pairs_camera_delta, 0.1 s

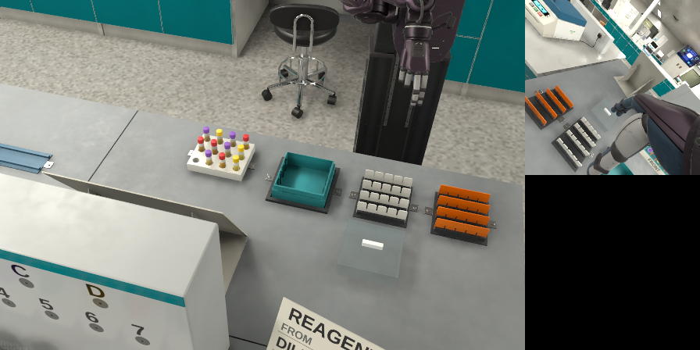R 363 -204 1363, 1 70 72, -11 71 -69, 81, tips 13 -9 104, 20 86 105, 5 88 105, -9 33 58, -18 33 52. Base. Camera 1158, -1 -70 -72

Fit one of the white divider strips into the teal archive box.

position x=-4 y=+28 z=+25 rotation rx=+0.0 ry=+0.7 rz=+0.7 grip=-21 thumb thumb_x=+0 thumb_y=+13 thumb_z=+1 index index_x=+0 index_y=-12 index_z=+0 middle middle_x=+0 middle_y=-12 middle_z=+0 ring ring_x=+0 ring_y=+1 ring_z=-3 little little_x=+0 little_y=+0 little_z=-2 | base forward=+0 left=+0 turn_left=+0.0
